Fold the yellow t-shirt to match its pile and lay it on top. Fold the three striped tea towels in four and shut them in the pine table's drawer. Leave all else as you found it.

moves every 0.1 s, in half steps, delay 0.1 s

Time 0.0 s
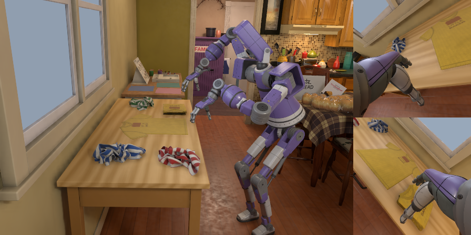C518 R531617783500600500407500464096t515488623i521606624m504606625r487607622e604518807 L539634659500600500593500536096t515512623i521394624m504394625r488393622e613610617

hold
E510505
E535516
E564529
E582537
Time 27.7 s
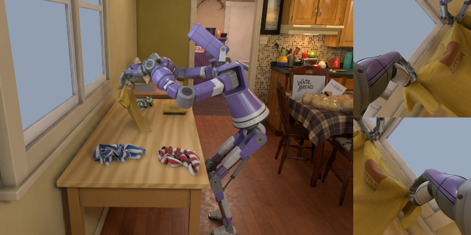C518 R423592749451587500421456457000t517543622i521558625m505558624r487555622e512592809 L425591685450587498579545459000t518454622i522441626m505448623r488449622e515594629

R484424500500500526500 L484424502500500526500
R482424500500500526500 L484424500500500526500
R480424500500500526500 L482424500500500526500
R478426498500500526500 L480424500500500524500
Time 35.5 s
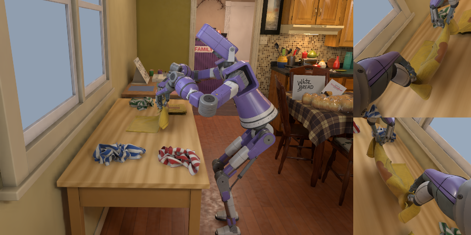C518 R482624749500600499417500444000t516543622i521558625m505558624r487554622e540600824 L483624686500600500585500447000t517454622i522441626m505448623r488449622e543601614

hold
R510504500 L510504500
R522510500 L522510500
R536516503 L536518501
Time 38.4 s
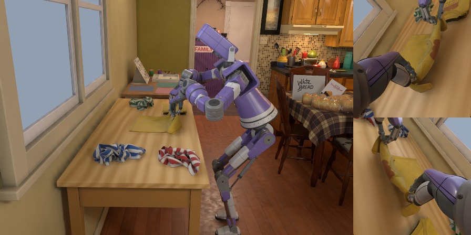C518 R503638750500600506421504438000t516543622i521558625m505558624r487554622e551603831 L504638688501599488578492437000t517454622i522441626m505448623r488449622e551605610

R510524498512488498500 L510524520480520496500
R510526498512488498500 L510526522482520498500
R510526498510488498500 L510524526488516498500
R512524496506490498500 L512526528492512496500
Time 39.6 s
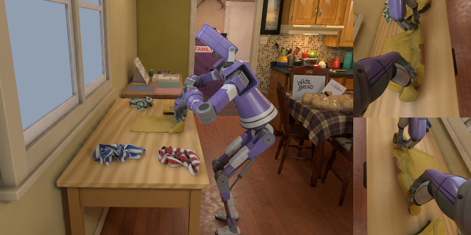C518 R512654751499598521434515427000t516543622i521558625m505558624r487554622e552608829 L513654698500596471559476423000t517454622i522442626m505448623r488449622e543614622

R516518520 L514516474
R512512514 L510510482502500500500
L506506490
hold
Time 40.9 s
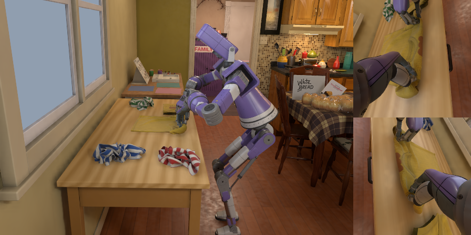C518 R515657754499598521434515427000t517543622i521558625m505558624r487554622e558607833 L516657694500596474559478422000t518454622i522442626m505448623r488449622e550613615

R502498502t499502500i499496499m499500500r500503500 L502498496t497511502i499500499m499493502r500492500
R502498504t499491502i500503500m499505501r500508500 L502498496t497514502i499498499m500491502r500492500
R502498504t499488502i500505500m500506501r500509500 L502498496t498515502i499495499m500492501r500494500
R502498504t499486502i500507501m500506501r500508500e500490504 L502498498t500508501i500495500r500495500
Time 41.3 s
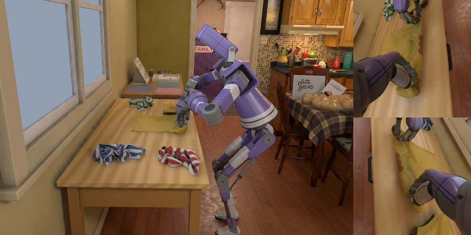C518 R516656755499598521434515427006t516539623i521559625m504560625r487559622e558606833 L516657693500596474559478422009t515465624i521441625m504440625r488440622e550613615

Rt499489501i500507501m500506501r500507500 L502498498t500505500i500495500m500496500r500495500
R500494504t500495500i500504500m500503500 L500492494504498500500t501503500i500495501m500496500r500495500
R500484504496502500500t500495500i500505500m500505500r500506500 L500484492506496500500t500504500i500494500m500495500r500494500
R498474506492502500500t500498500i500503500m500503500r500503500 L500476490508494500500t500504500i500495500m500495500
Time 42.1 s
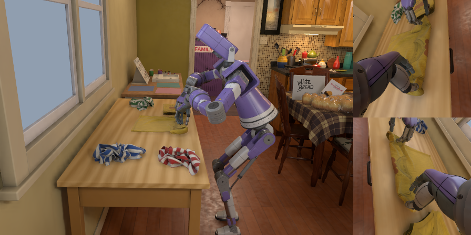C518 R515650757500599515432511427035t515522624i521572625m504572625r487572622e561601836 L516650691501598481563485424033t515477624i521429625m504429625r488428622e554609610

R484444520490512500500t500496500i500504500m500504500r500504500 L486444476514482500500t500505500i500496500m500496500r500496500
R476436528490514500500t500497500i500503500 L477436468514478502500i500497500m500497500r500498500
R467438535490514500500i500502500 L469438460512478502500
R459442543492514500500t500498500m500501500r500501500 L461442453510478502500t500502500r500499500
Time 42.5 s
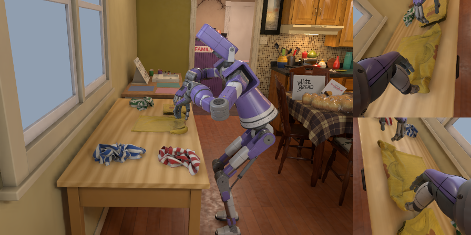C518 R511637761501600507426505433044t515518624i521576626m504577625r487577622e565592840 L513637685501600492573494432044t515483624i521423625m504423625r488423622e559600604

R453446549492514502500i500501500 L457448451510480500500r500499500
R457456545492512502500 L459458455510482500500
R465470537494508500500 L465468463508486502500
R478484524498506500500 L478482476504492500500
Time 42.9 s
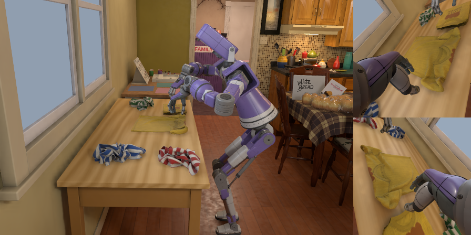C518 R503627770500600501420501440046t515516624i521577625m504577625r487577622e568587842 L504627676501600499582499442046t515484624i521423625m504423625r488422622e563594600

R488492510 L490492490
hold
R500500500
hold
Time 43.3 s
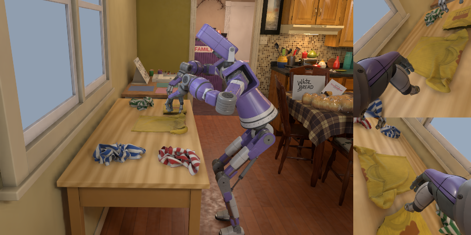C518 R501625772500600500419501441046t515516624i521578625m504577625r487577622e568587842 L502625674501600501583500444046t515484624i521423625m504423625r488422622e564594600

B500502500
B498508500
B495517500
R502500496500500500500 B492525501
B491529501
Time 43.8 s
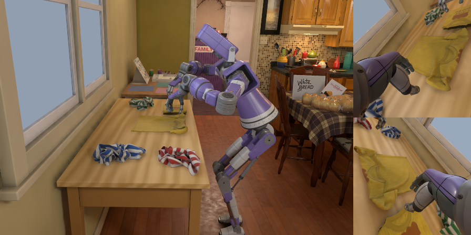C518 R502626768500600500419500441046t515516624i521578625m504577625r487577622e570587836 L503626670501600500583499444046t515484624i521423625m504423625r488422622e565594594

B491529501
B493524500
B495517500
B498508500
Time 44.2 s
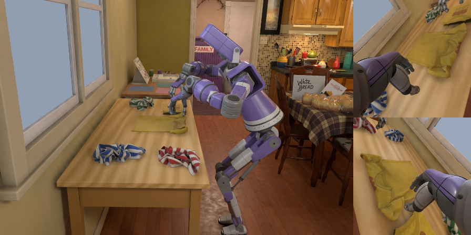C518 R505625757500600500419501441046t515516624i521578625m504577625r487577622e573587828 L507626659501600501583500444046t515484624i521423625m504423625r488422622e568594585

hold
hold
R498500502
hold
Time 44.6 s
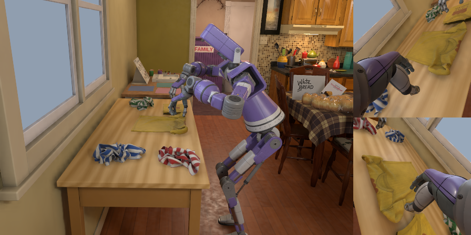C518 R506626756500600500419500441046t515516624i521578625m504577625r487577622e573587826 L507626658501600500583499444046t515484624i521423625m504423625r488422622e569594584

L500500498
hold
hold
R484500502500504500500m500501500r500501500 L486500512500496500500
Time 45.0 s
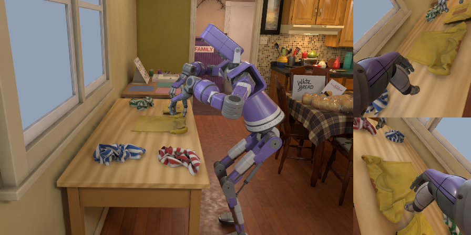C518 R505625755500600500419500441046t515516624i521578625m504577625r487577622e573587826 L507626658501600500583500444046t515484624i521423625m504423625r488422622e569594583

R468502503500508500500 L468502523500494500500
R446504505500512502500 L445504537500490502500
R432508507500516502500 L429508545500486502500
R424512507498518502500 L423512551500482502500
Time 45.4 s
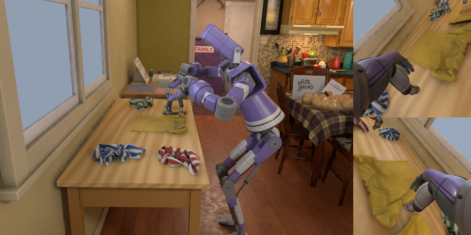C518 R496626756500600500415500448047t515516624i521578625m504578625r487578622e567591823 L497626664500600501587500450046t515484624i521423625m504423625r488422622e557600591

R426516507498520502500 L423514551500482502500
R426520507500520504500 L423518549500482504500
R428522507500520504500t500499500 L425522547500482504500i500499500m500499500r500499500
R428526505500520504500 L425528545502482504500
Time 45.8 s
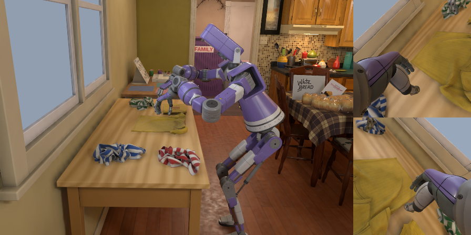C518 R482630757499600499409498458047t515516624i521578625m504578625r487578622e560596819 L483629673499600500592501460046t515484624i521423625m504423625r488422622e546604601

R430532505500522502500 L423532543502480504500
R430536505500522502500 L423536541500480504500e461512561
R432538505500522504500 L425538539500480504500
R432540503500522504500 L425542535500480504500
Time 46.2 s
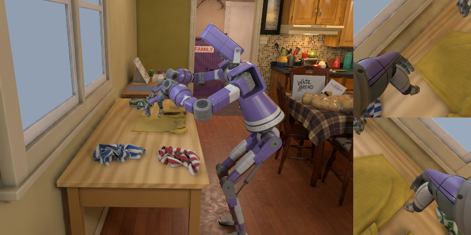C518 R466637759497600499403497475047t515516624i521578625m504578625r487578622e550602810 L466637683497600501597503475047t515484624i521422625m504422625r488421622e535608618

R436546501500524504500e467520463 L425546531500480504500
R436548499500524504500 L425550529500480504500
R438552499500524504500 L428554525502482504500
R444560499500522502500 L436562521500484504500
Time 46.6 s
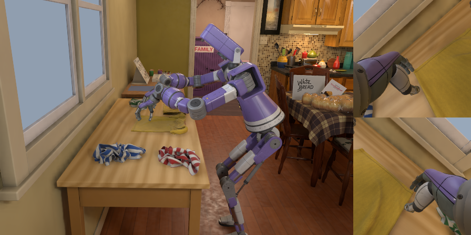C518 R452647759496600500400496491047t515516624i521578625m504578625r487578622e542607801 L451647689496600501599504488047t515484624i521422625m504422625r488421622e529610632

R452568499500520502500 L442568515500486502500
R464560499500516502500 L456560511500490502500
R476546500500510502500 L470546505500492502500
R488524500500506502500 L484526502
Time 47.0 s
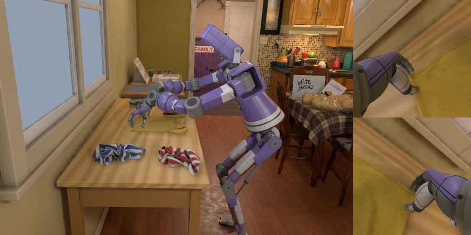C518 R444659758495600500400495503047t515516624i521578625m504578625r487578622e538611793 L441659692495600500600505496047t515484624i521422625m504422625r488421622e527612644

hold
hold
hold
hold
R500506500 L500508500
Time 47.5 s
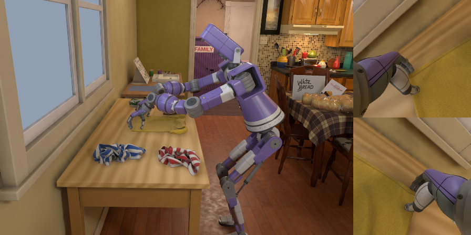C518 R444660758495600500400495504047t515516624i521578625m504578625r487578622e538612792 L441660692495600500600505496047t515484624i521422625m504422625r488421622e527612645

R500514500 L500514500
R500520500 L500518500
R498518500 L498516500
R500516500 L500514500
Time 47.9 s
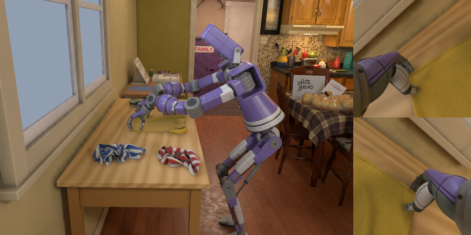C518 R444662758494600500400494504048t514515624i521578625m504578625r487578622e538613792 L440662692495600500600505496047t515484624i521422625m504422625r488421622e528613645

R500514500t501501500
R500512502 Lt501500501
R498510500t501503500i500498500m500497500r500497500 L498512498t501498501i500503500m500503500r500503500
Rt501504500i500497500m500498500r500494500 L498510498t501496500i500502500m500501500r500506500
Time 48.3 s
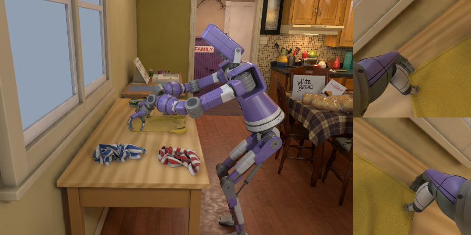C518 R444662758495600500400495504047t515516624i521578625m504578625r487578622e538613791 L441662692495600500600505496047t514484624i521422625m504422625r488421622e527613646

R500508500t501511499i500494499m500497499 Lt502489499i500506500m500503500
Rt502518497i500491498m500496498r500496500 L498508498t502482497i500509499m500505499r500505500
Rt502518497i500491498m500495499r500497500 Lt502482497i500509499m500506499
Rt501513498i500493499m500495500r500496500 Lt501486497i500508499m500506499r500504500
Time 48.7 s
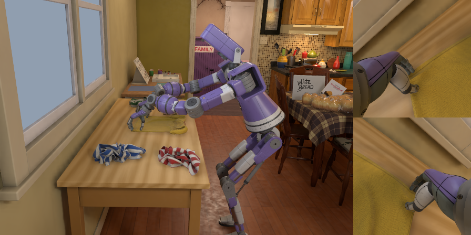C518 R444662758495600500400495504030t515527623i521570624m504574624r487572622e538613792 L441662692495600500600505496030t515473623i521430625m504426625r488428622e528613646

R498504500t500507499i500495500m500495500r500496500 Lt501494499i500505499m500505499r500505500
R500504500t500502500r500495500 L500504500t500500501i500503500m500503500r500506500
R500506500t500498501m500497500r500495500 L500506500t500504502i500500501m500502501r500505500
Rt500496502i500500501r500496500 Lt499505502
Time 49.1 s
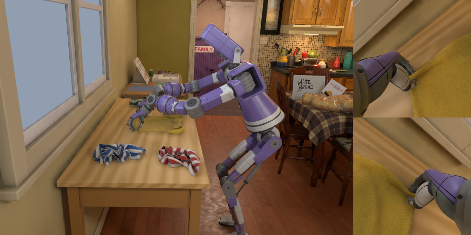C518 R444663758495600500400495504016t516536621i521564624m504569624r487568622e538613792 L440663692495600500600505496016t516464621i521435624m504432624r488433622e528613646

R500508500t499495502i500501501m500499501r500497500 L502508500m500502501r500503500
Rt499494502r500498500 Lr500503500
Rm500499501r500498500 Lt500504501
Rt499493502i500502501m500500501r500500499 Lt500506501i500499500m501500500r500499500
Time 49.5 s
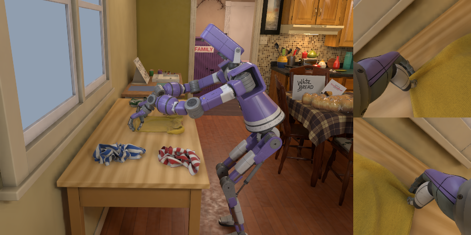C518 R444663758494600500400494504016t516535622i521564625m504567625r487563622e538613791 L440662692494600500600506496016t516466622i521435625m504433625r488438622e528613646

Rt499491502i500504501m500502501r500504500 Lt499508501i500497500m500498500r500495500
Rt499490502i500505500m500503500r500507500 Lt499509502i500496501m500497500r500493500
Ri500504500 Lt499509502i500496501r500494500
Rt500490502i500503500 Lt500510503i500496501
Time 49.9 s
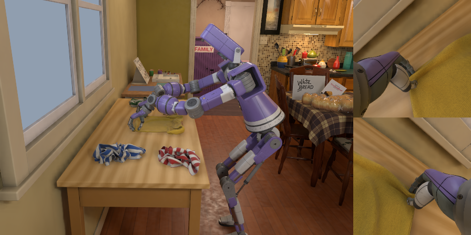C518 R444662758494600500400494504020t515532623i521567625m504568625r487566622e538613791 L440662692494600500600506496020t515468622i521433625m504432625r488434622e528613646

Rt500494502i500499500m500497500r500498500 L500508498t500505502i500501500m500502500r500502500
Rt500501501m500498500r500495500 Lt500499500i500504499m500501500r500506500
R502510500t501508498i500494499m500497499 Lt501491498i500508498m500503499r500506500
Rt501514496i500491498m500496498r500496500 Lt501487496i500510498m500504499r500505500
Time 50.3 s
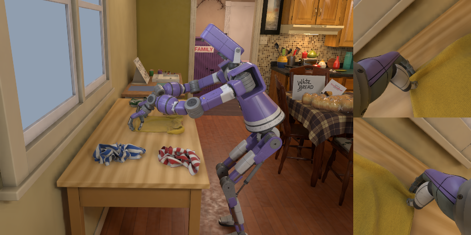C518 R444662758494600500400494504021t515532623i521567625m504567625r487566622e538613791 L440662692495600500600505496021t515469623i521434625m504432625r488435622e528613646

Rm500496499 Lt501488497r500502500
R498506500 Lt501492498i500505499m500503500r500502500
Ri500497499m500498500r500498500 Lt500495499i500504499m500503500r500502500
R502506500t500504499i499496499m500498500 L502506500t500495499i500504499m500503500r500503500
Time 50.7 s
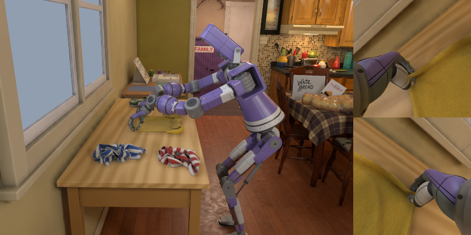C518 R444663758494600500400494504004t516543620i521561623m504564624r487563622e538613791 L440663692495600500600505496004t516458621i521441624m504436624r488438622e528613645

R500508500m500498500r500498500 L500508500t500496499
Rm500498500 Lt500499500i500503500r500502500
Rt501503500r500498500 Lt500502501i500501501m500500501r500502500
Rt500501500i500498500 Lt499503502i500500501
R502510502t501503500i500497500 Lt499501501i500501500m500500501r500502500
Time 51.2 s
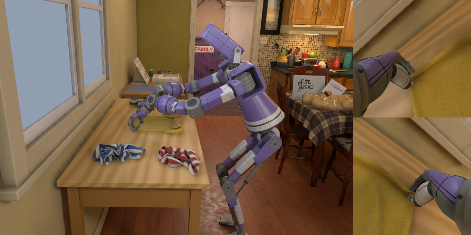C518 R444663758494600500400494504003t516543621i520560624m504562624r487560622e538613791 L440663692494600500600506496004t516459622i521442624m504439624r488442622e528613646

Rt501505498i500495499m500498500r500499500 Lt500495499i500504499m500502500r500502500
Rt501506498m500497500r500499500 Lt500492497i499506498m500504499
Ri500494499 Lt501491497i499507498
Rt501506498r500499500 Lt501490497m500504499r500501500
Rr500499500
Rt501507497i500494498m500497499r500498500 Lt501490496i500508497r500501500
Lt501490496i500509497m500503499r500502500
R502510500
L502508500
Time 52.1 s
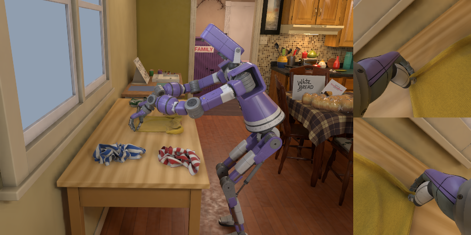C518 R444663758494600500400494504001t516543621i521559624m504560624r487557622e538614791 L440663692494600500600506496001t516458622i521442625m504441624r488446622e528613646

Lm500503499
hold
L500508500
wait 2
R502494500500498498500 L504492496
R500476500500496496500 L508474494500498498500
R498450500500496498500 L512450492502494500500
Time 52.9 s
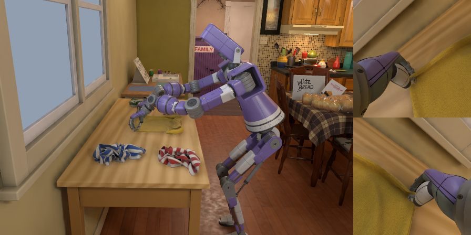C518 R444662758494600500400494503001t516543621i521559624m504559624r487557622e538613792 L441662692495600500600505496001t516458622i521442625m504442624r488446622e528614645

R498430498500494498500 L516430490502494500500
R500424496500494500500 L520424486500494500500
R502422494500494500500t500507498 L522424484500494500500
R508426494500498502500 L526428484500498502500
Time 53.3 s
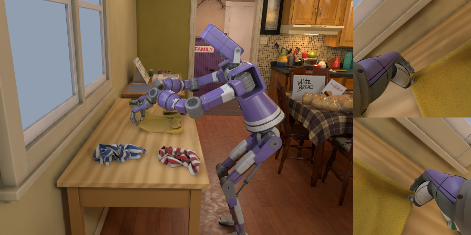C518 R444648758495600500400495499000t516544621i521559624m504559624r487557622e537607794 L444648689494600500600506501001t516458622i521442625m504442624r488446622e528610638

R514426492500500506500 L528426485500500506500e501478462
R522430490500500506500t500507497i499493498 L532430487500500506500
R528428489500500506500m501498499r500499500 L534430485500500506500
R536432489500500506500e510478524 L536432485500500506500
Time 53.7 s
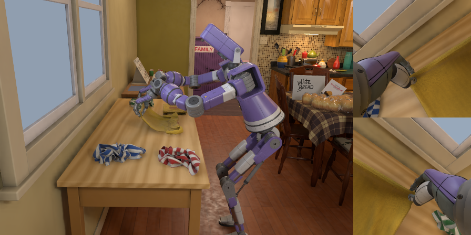C518 R447633756491600500400491499000t516544621i521559624m504559624r487557622e537603797 L450633687490600501600510502001t516458622i521442625m504442624r488446622e528607631

R540434487500500506500i500493498m500498500e510476524 L536432483498500506500
R542436487500500506500t501508497e510478522 L538436485498500504500
R544436485500500506500 L538438485500500504500
R546438487500500506500i500493498m500498499 L540438485500500506500
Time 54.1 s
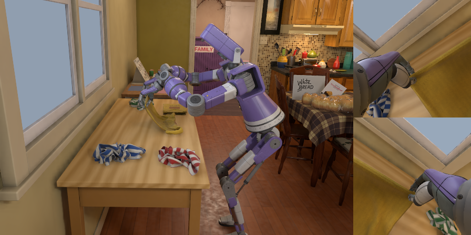C518 R455619753486599500401486499000t516544621i521559625m504558624r487556622e539599802 L458619683486599500599514501001t516458622i521442625m504442624r488446622e529603625

R546440487500500504500 L540438485500500506500
R548438485500500504500r500499500 L542438485500500506500
R546438483500500506500i499492497m500498499 L542440485500500506500e502472478
R546440485500500506500 L544440483500500506500
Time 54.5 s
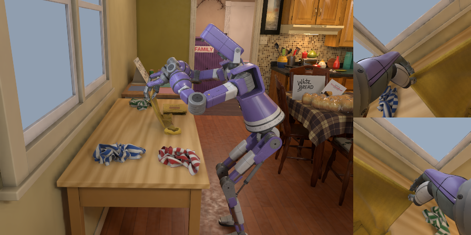C518 R465606750482598500402482499000t516544621i521559625m504558624r487555622e540595804 L466606680481598500598519502001t516458622i521442625m504442624r488446622e530599620

R546438485500500506500 L546440483500500506500
R548440485500500506500 L548440483500500506500
R550442483500498506500 L550440483500500506500e504462476
R552442483500500506500 L552442483500500506500e509444466
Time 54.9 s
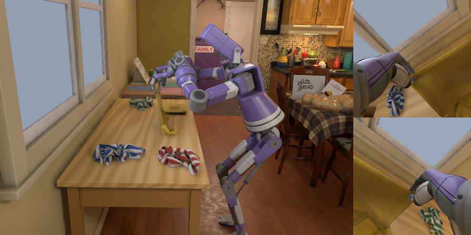C518 R474594747477597499403477499000t516544621i521559625m504558624r487555622e540591805 L476594677476597500597524501001t516458622i521442625m504442624r488446622e531593616

R554442483500500506500 L554444483500500506500e515432458
R554444483500500506500e494460500 L556446483500500506500e519428460
R554446483502500506500e500444506 L554446483500500506500e523426460
R554446483502500506500e504432510 L554444483500500506500e527428464
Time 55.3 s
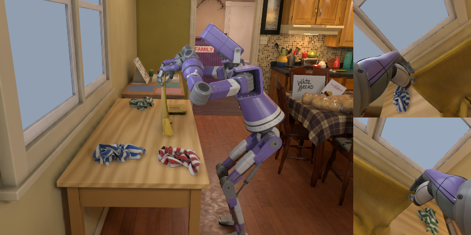C518 R485582743472596499404472499000t516544621i521559625m504558624r487555622e539582805 L487582673471596500596529502001t516458622i521442625m504442624r488446622e535579607

R554446483500500506500e508430508 L554446483500500504500e529432469
R554446485500500506500e512426508 L554446483500500504500e531432471
R552442485500500506500e514426504 L554444485500500506500e541428471
R552442485500500504500e518426502 L554442485500500506500e540430475
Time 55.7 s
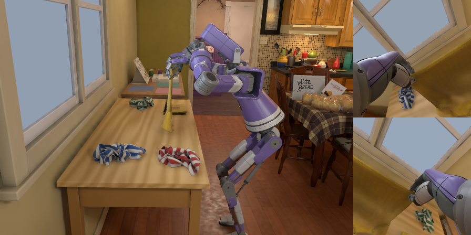C518 R496571740467594500406467499000t516544621i521559625m504558624r487555622e541567807 L498571670467594500594533502001t516458622i521442625m504442624r488446622e541565601

R550442487500500504500e520428500 L550442485500500506500e544432481
R542452489500500504500e522438500 L542452489e542442483
R530466493e520454500 L530466493500500502500e534458487
R516482496e514474502 L516482496e518478492
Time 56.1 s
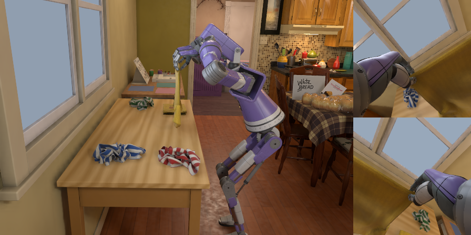C518 R506560737464593500407464499000t516544621i521559625m504558624r487555622e545554807 L508560667463593500593537502001t516458622i521442625m504442624r488446622e550553597

L504494498
hold
hold
hold
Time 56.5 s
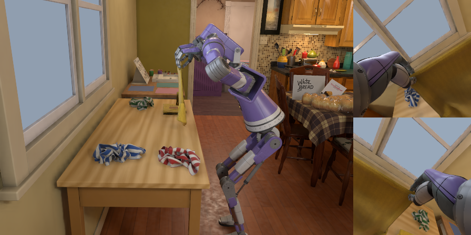C518 R507559737464593500407464499000t516544621i521559625m504558624r487555622e546553807 L509559667463593500593537502001t516458622i521442625m504442624r488446622e551552597

hold
hold
R500500500
hold
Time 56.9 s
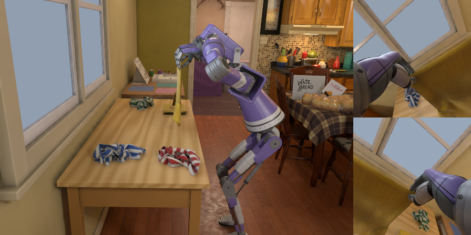C518 R507559737464593500407464499000t516544621i521559625m504558624r487555622e546553807 L509559667463593500593537502001t516458622i521442625m504442624r488446622e551552597

hold
hold
hold
R492510500e508498506 L490510500
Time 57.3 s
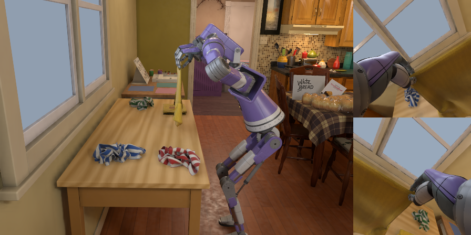C518 R507559737464593500407464499000t516544621i521559625m504558624r487555622e546553807 L509559667463593500593537502001t516458622i521442625m504442624r488446622e550552597

R482524500e512502512 L480524502500500498500
R470540499e506514512 L468540501
R464548499500498498500 L460548499500500496500
R458552499500498496500 L454552499500500496500
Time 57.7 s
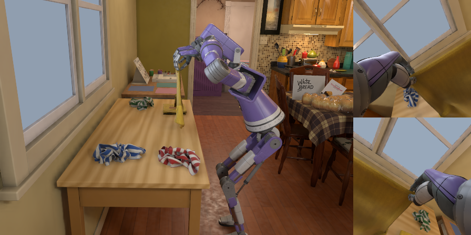C518 R503564737464593500407464499000t516544621i521559625m504558624r487555622e546556808 L504565667464593500593536502001t516458622i521442625m504442624r488446622e549556597

R452552499500500496500 L450552499500500496500
R450548499498500496500 L448548499500500496500
R448546499 L448548499
R446546499500500496500 L446546499500500498500
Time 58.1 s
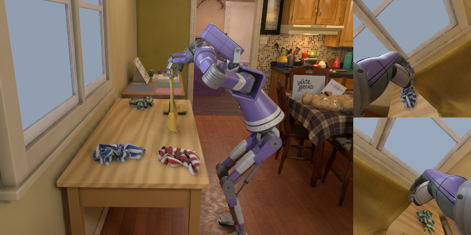C518 R493575737468595499405468498000t516544621i521559625m504558624r487555622e544562809 L494575667468595500595532502001t516458622i521442625m504442624r488446622e546563597

R446546499 L446544499500500496500e490518506
R446544499500500496500 L444542499500500496500
R444542499 L444542499500500496500
R442542499500500496500 L444544499
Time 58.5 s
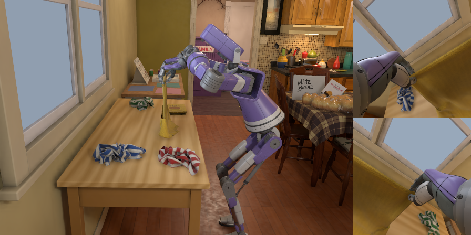C518 R482584736470596499404470498000t516544621i521559625m504558624r487555622e541568807 L483584667470596499596530502001t516458622i521442625m504442624r488446622e544567598

R442544499 L444544499500500498500
R444544499500500496500 L446542499500500498500
R446544499 L448544499500500496500
R446546499 L446548499
